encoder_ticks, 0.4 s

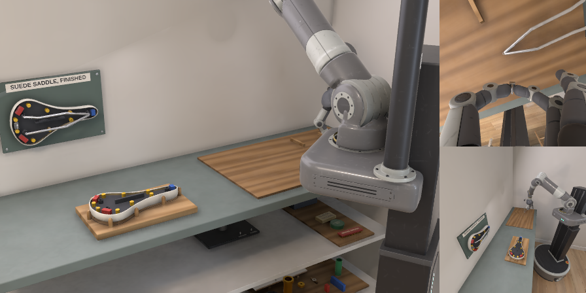R joints 29 53 -53 105 38 60 24, 254 -503 99, 0 -1 -100, -85 -52 0, 4, tips 0 -16 158, 30 94 176, 0 12 160, -30 102 174. Torso joints 862. Base. Camera -241 1350 803, 42 -83 -37, -89 -46 -1
2382,2648,1448,3244,2483,2729,2317,4,0,-16,158,30,94,176,0,12,160,-30,102,174,862,0,0,2048

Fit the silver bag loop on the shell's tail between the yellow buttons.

2255,2557,1493,3365,2466,2626,2164,0,0,-9,155,30,94,176,0,2,155,-30,108,170,862,0,0,2048
